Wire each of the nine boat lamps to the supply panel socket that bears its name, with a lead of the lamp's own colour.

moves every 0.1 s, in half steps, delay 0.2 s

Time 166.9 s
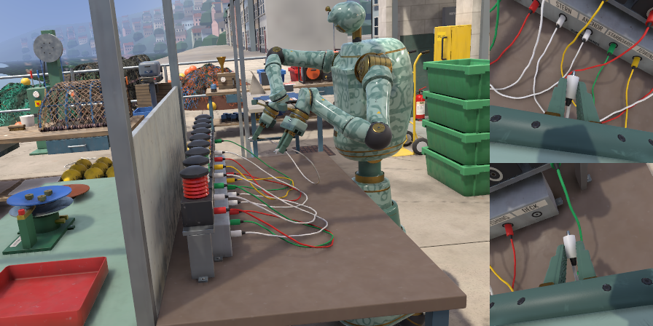C515 R501613771443582504505499600016e537526828 L523604669446582482469501595016e603589637

R452576494500494500500 L439500587501512501500
R456572498500494500500 L439502587501512501500
R463560499499494501500 L440500586501512501500
R473544503 L437504577501512501500
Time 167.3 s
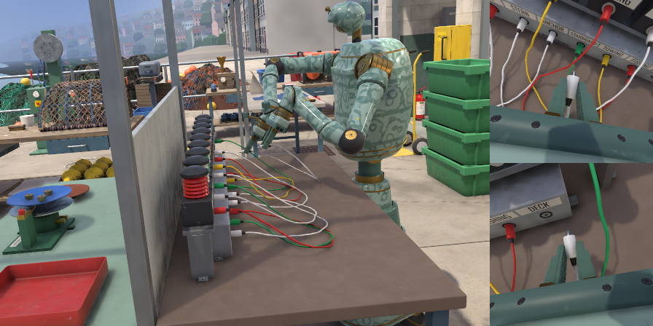C515 R491627765443582499498500600016e535539822 L509603688444582488478500598016e585595652

R483528504 L433506563501514501500
R493514502 L436508545500514503500
L444508527500512503500
L457508512501508501500
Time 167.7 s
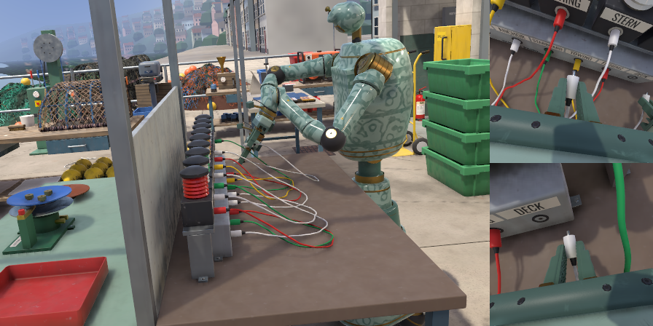C515 R484637765443582497495500600016e535547820 L495604705444582493488500599016e572594664

L470506503501506501500
L486502498
hold
hold
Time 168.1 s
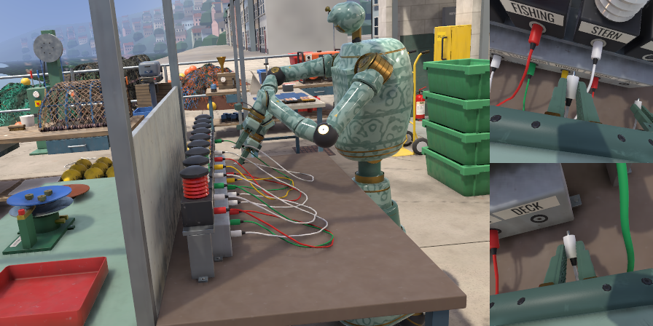C515 R484638765443582497495500600016e535548819 L485606708443582497495500600016e567591668

L500500500
L500500500
hold
hold
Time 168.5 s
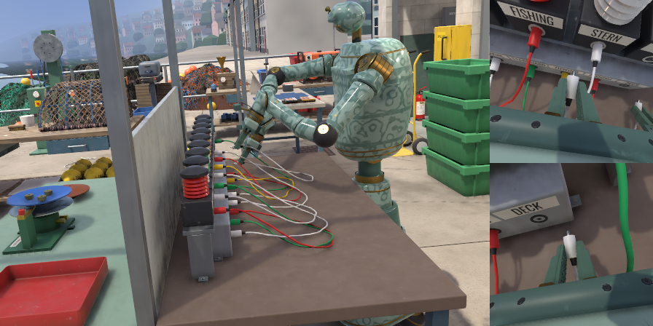C515 R484638765443582497496500600016e535548820 L485606708442582497495500600016e567591668

R498500493
R495502485
R490504472
R487506464500498500500
R484508461
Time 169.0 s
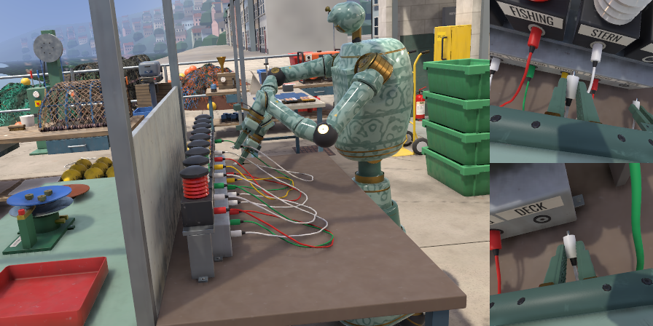C515 R483638763443582497496500600016e535548818 L485606708442582497495500600016e567591668

R481506464500500500500
R479504473
R481502483
R481500494
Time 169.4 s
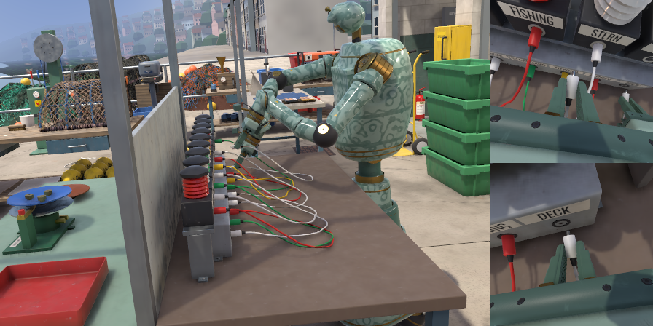C515 R479640755443582497495500600016e536552810 L485606708442582497495500600016e567591668

R481498497
R482498500
R479498500
R476500500
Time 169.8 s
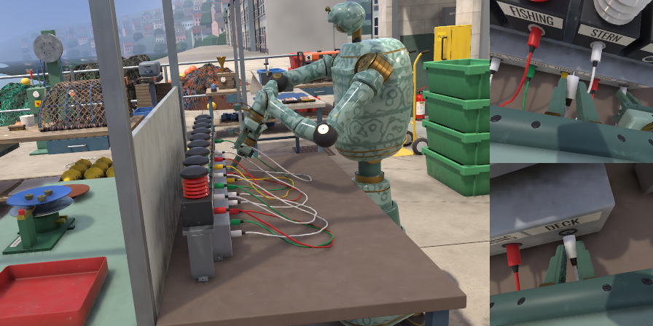C515 R475640753443582497495500600016e537554806 L485606708442582497495500600016e567591668

R473500500
R476500500
R476500500
hold
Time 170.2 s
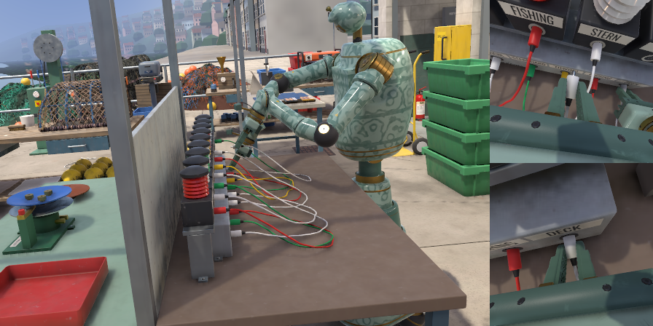C515 R474640753444583497495500600016e537555805 L485606708442582497495500600016e567591668

hold
R484500499
R494500500
R500500500
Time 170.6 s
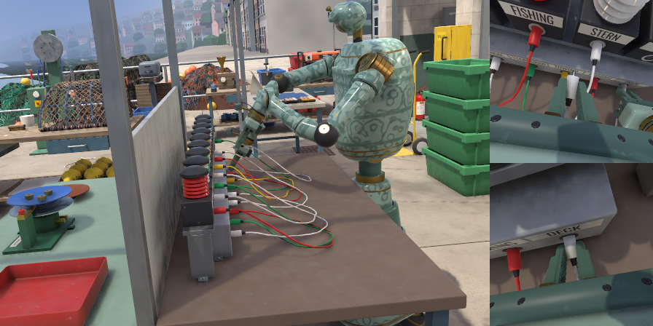C515 R474640753444583497495500600016e537555805 L485606708442582497495500600016e567591668

R506500500
hold
hold
R504500498500500500511
